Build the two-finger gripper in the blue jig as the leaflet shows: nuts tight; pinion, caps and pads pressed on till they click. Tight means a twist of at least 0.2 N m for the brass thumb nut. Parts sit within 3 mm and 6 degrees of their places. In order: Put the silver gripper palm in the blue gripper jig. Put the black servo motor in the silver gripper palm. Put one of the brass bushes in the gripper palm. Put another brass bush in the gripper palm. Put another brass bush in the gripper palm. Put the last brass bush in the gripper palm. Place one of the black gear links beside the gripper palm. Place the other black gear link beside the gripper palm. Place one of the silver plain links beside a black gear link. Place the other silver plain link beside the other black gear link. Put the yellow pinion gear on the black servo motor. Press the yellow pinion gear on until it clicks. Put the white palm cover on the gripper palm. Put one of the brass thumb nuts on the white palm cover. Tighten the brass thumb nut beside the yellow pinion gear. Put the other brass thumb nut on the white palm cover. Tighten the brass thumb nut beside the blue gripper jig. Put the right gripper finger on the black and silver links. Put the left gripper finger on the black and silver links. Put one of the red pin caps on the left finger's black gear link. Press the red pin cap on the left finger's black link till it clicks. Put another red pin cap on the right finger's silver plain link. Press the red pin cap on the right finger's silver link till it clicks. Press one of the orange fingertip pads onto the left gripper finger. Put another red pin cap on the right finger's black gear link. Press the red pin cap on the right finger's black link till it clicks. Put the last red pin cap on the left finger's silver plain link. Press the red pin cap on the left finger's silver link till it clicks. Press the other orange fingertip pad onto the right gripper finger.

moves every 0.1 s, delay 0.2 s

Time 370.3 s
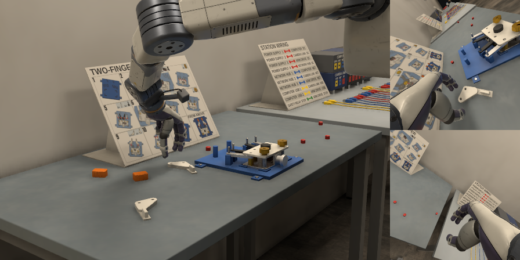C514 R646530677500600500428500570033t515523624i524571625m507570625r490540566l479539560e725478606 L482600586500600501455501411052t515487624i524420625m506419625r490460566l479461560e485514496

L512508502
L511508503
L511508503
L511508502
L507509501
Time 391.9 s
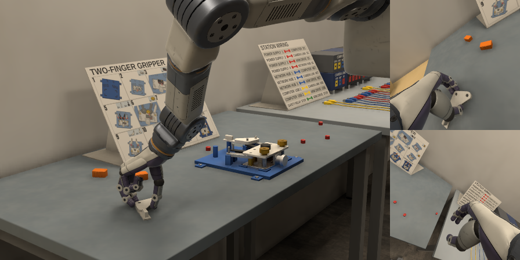C514 R646530677500600500428500570033t515523624i524571625m507570625r490540566l479539560e725477606 L469609516500600500592500462033t515478624i524429625m506430625r490459560l478460555e504505445

L500489500
L501479502500501500500
L503468505500504500500i500504499
L509461512500512499500l501499499
L515461520500520500500r500500499
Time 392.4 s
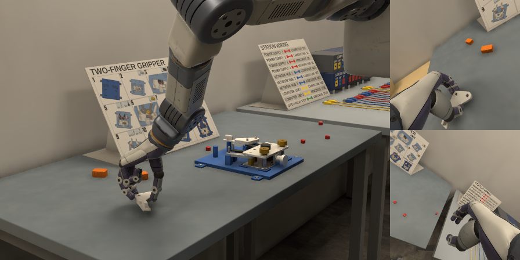C514 R646530677500600500428500570033t515523624i524571625m507570625r490540566l479539560e725477606 L469603516499600500592500461033t515478624i524429626m506430625r490458559l478460554e505503443

L521470529500528500500t501493499
L524482534500534500500
L525492538500537499500
L526497538500538499500
L526500538500537500500
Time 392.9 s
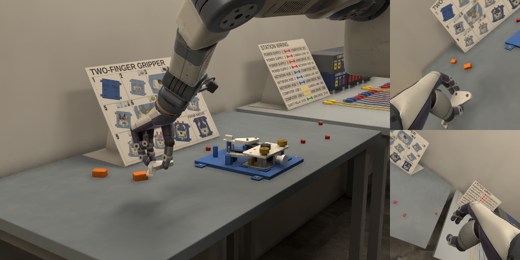C514 R646530677500600500428500570033t515523624i524571625m507570625r490540566l479539560e725477606 L478589528500600500569500427033t515478624i524430625m506430625r490458559l479459553e509500439

L526500538500537500500
L526500538500538500500e479510525
L526500538501538500500e478508530
L526500538501538500500e476507537
L527500538500538500500e476508541
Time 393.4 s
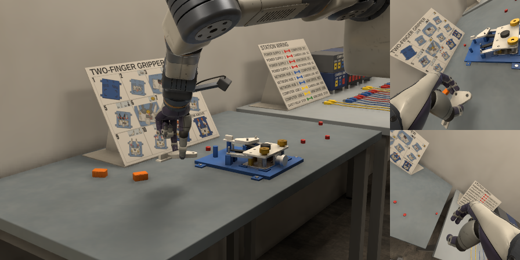C514 R646530677500600500428500570033t515523624i524571625m507570625r490540566l479539560e725478606 L491589547500600499513499401033t515478624i524430625m506430625r490458559l479459553e502504448

L527500538500538500500e478512544
L527500538500538500500e479511548
L527500538500537499500e482514551
L526500538500537500500e484512556
L527500538500538500500
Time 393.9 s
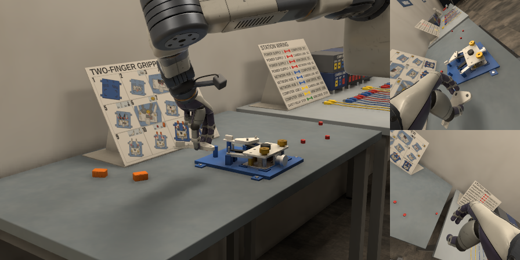C514 R646530677500600500428500570033t515523624i524571625m507570625r490540566l479539560e725477606 L503589565500600500452500412033t515478624i524430625m506430625r490458559l479459553e491509468

L527500538500538500500
L526501538500536499500
L525503536500534500500
L521508530500529500500
L516510522500522500500e506508543
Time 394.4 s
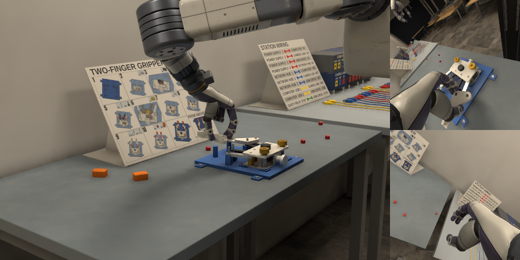C514 R646530677500600500428500570033t515523624i524571625m507570625r490540566l479539560e725478606 L515589581500600500413500451033t515478624i524430625m506430625r490458559l479459553e485515496

L509509512500513500500
L503505506501506500500
hold
hold
hold
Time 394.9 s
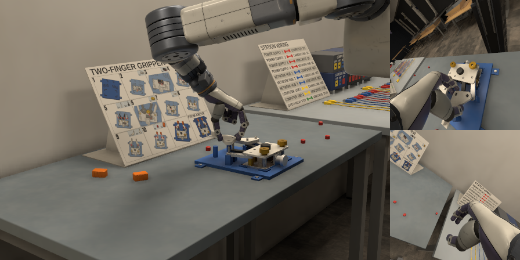C514 R646530677500600500428500570033t515523624i524571625m507570625r490540566l479539560e725477606 L522592591500600500402500482033t515478624i524430625m506430625r490458559l479459553e487519514

hold
hold
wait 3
L500501500500499501500
L500502500
L500503500
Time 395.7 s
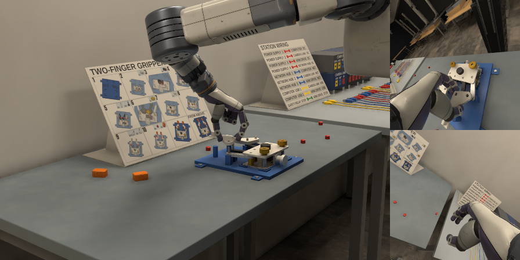C514 R646530677500600500428500570033t515523624i524571625m507570625r490540566l479539560e725478606 L522593591500600500402500482033t515478624i524430625m506430625r490458559l479459553e487519514

L500504500
L500504500
L500504500
L500504500
L501505500
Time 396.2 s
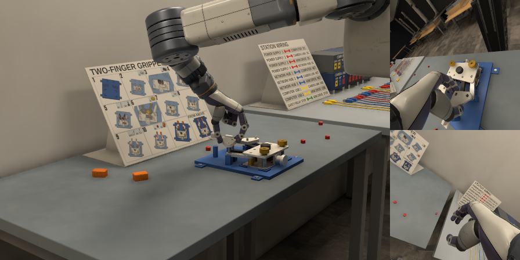C514 R646530677500600500428500570033t515523624i524571625m507570625r490540566l479539560e725478606 L522594591499600500402500481033t515478624i524430625m506430625r490458559l479459553e488520514

L500505500
L500505500
L500505500
L500505500
L500504500
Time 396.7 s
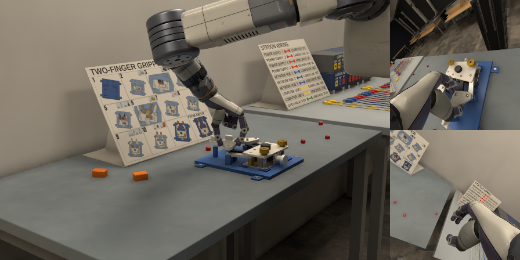C514 R646530677500600500428500570033t515523624i524571625m507570625r490540566l479539560e725478606 L522596591499600500402500481033t515478624i524430625m506430625r490458559l479459553e488521515

L500504500
L500503500
L500502500
L500501500
hold
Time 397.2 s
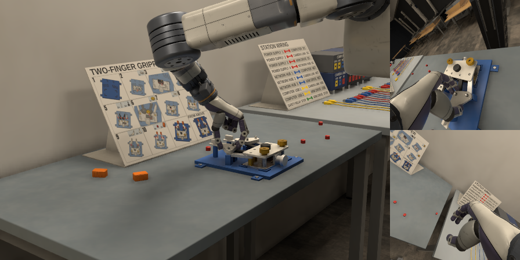C514 R646530677500600500428500570033t515523624i524571625m507570625r490540566l479539560e725478606 L522598591499600500402500481033t515478624i524430625m506430625r490458559l479459553e488522515

hold
Lt500497500i499502500m500501500
Lt500499500i500500501m500500501
Lt500502500i500498500m500498500
Lt500504500i500496500m500496500
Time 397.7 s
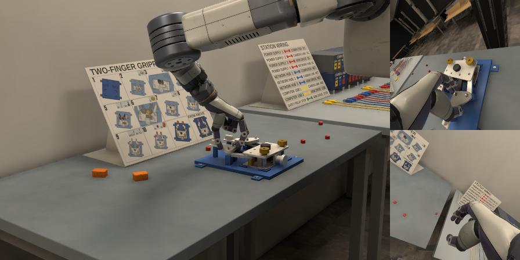C514 R646530677500600500428500570033t515523624i524571625m507570625r490540566l479539560e725478606 L522599591499600500402500481033t515478624i524430625m506430625r490458559l479459553e488522515

Lt500504500i500496500m500496500
Lt500502500i500497500m500497500
Li500497500
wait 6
L500499500i501499500
L500496500i501499499
L500492500m500499500r500500501l500500501
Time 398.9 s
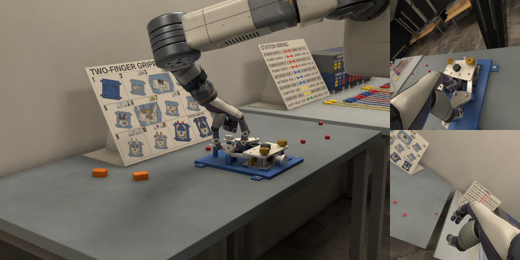C514 R646530677500600500428500570033t515523624i524571625m507570625r490540566l479539560e725478606 L522599591499600500402500481043t515483624i524424625m506425625r490458559l479459553e488522515

L499485502i499500500r500502503
L498477504500499500500m500499500r500502503l500501502
L495476511499496500500r500502503l501502503e497486504
L491482522499492499500r500500502l501502503e500490513
L486491536500488499500r500500502l501501503e504496523
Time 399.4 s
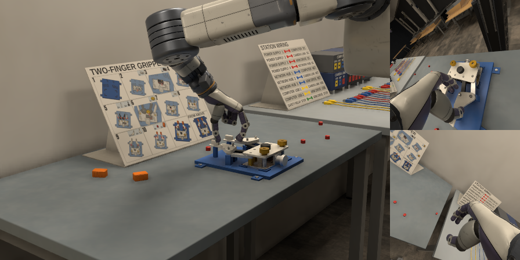C514 R646530677500600500428500570033t515523624i524571625m507570625r490540566l479539560e725478606 L521592592499600500402500481044t515483624i524424625m506424625r490460562l478460555e488520514

L482497547500484500500r500500502l500500502
L479500554500482500500r500500502
L478500556500481500500l500500501
L479502552501482501500r500499501l500500501e515503537
L482504545501485501500e516502534
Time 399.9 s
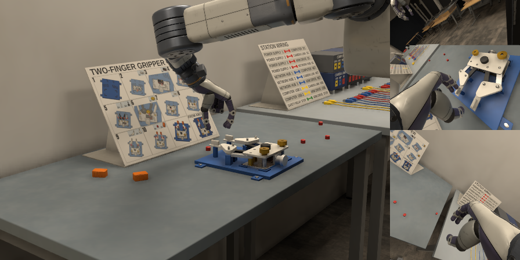C514 R646530677500600500428500570033t515523624i524571625m507570625r490540566l479539560e725478606 L513588612501600499409500458044t515483624i524424625m506424625r490461565l479461558e490518526

L486510533501489501500
L492517521500493501500
L496524510500496501500
L499525503
L499520500
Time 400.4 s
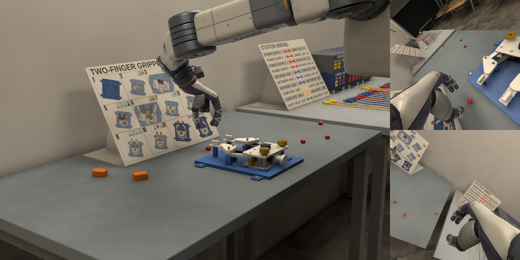C514 R646530677500600500428500570033t515523624i524571625m507570625r490540566l479539560e725477606 L507592628500600500419500442044t515483624i524424625m506424625r490460566l478461559e498521541

L500513500
L500506500
L500503500
hold
L500500500
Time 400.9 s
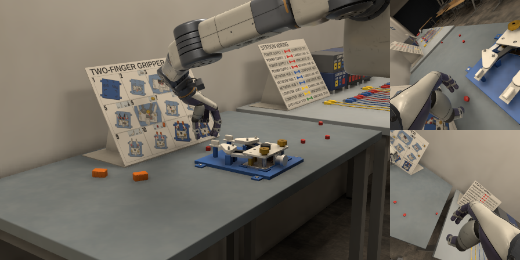C514 R646530677500600500428500570033t515523624i524571625m507570625r490540566l479539560e725477606 L506600629500600500420500440044t515483624i524424625m506424625r490460566l478461559e501526543

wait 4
L502505498t500495500i500505500m500505500
L503509496
L505512494t500495500i500505500m500505500
L504511494t500496500i500504500m500505500
L503512496t500496500i500504500
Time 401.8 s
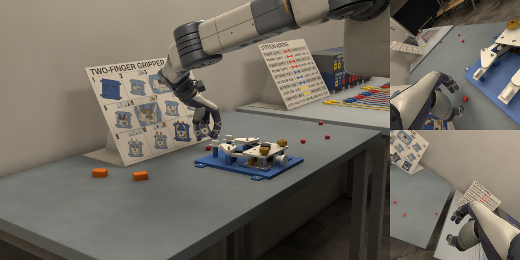C514 R646530677500600500428500570033t515523624i524571625m507570625r490540566l479539560e725477606 L507602629500600500420500441037t515479624i524428625m506428625r490460566l478461559e501527542

L501512498t500497499i500501500m500502499
L500510500t500494499i500503500m500503499r500500497l501499498
L500508500t500498500i500501500m500501500r499500500l501500500
L500506501t500496499i500502499m500503499r500500499l500500499
L500505500t500502500i500499500m500499500r500500502l500500501e501499502
